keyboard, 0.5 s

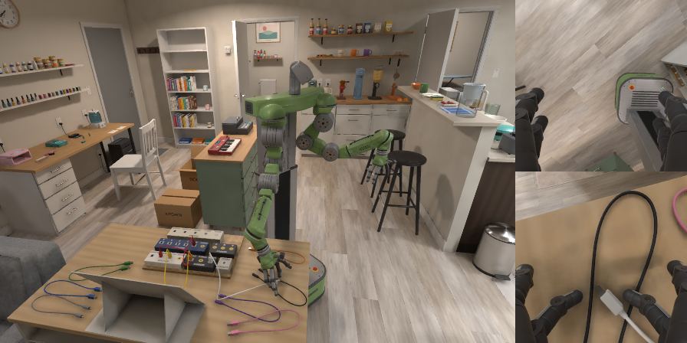R 65 974 931, 42 88 -21, -44 0 -90, 126, tips 18 -84 142, 18 82 143, -18 34 143, -18 -31 143. L 697 785 1530, 0 100 0, -79 0 -62, 126, tips 18 74 147, 18 -74 147, -18 -74 147, -18 74 147. Base. Camera 1775, -2 43 90, 100 4 0

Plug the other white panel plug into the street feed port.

R> thumb 0 1 0 middle 0 -11 3 ring 0 6 4
